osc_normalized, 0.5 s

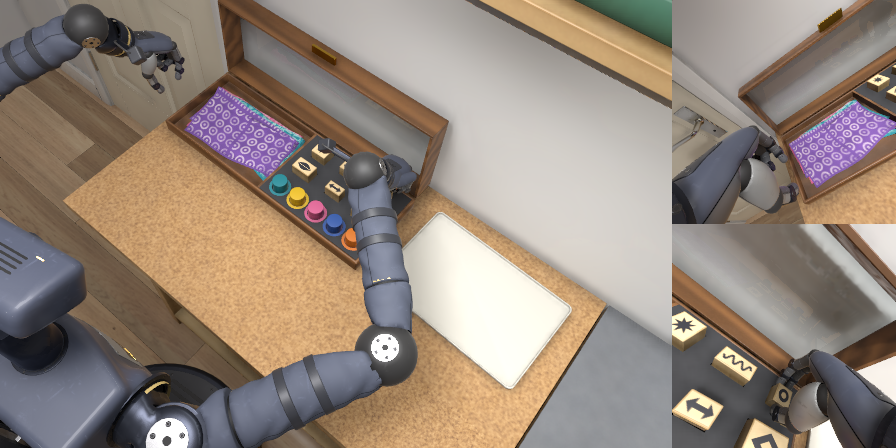R 683 -204 54, 0 0 -100, 100 -7 0, 24, tips 16 27 124, 24 67 125, 6 66 126, -10 43 56, -22 42 51. L 589 273 168, -1 -9 -100, -100 9 0, 19, tips 15 -23 124, 15 -70 126, 6 -43 74, -10 -41 66, -21 -39 60. Base. Camera 55 -492 1081, 43 27 -86, 57 -82 2

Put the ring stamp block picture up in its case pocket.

[0.000, 0.000, 0.000, 0.000, 0.000, 0.000, 0.22, -0.004, -0.048, 0.002, -0.001, 0.049, 0.001, 0.000, 0.053, 0.001, 0.001, -0.001, 0.025, -0.002, -0.013, 0.032, 0.000, 0.000, 0.000, 0.000, 0.000, 0.000, 0.62, 0.000, 0.000, 0.000, 0.000, 0.000, 0.000, 0.000, 0.000, 0.000, 0.000, 0.000, 0.000, 0.000, 0.000, 0.000, 0.000, 0.000, 0.000]
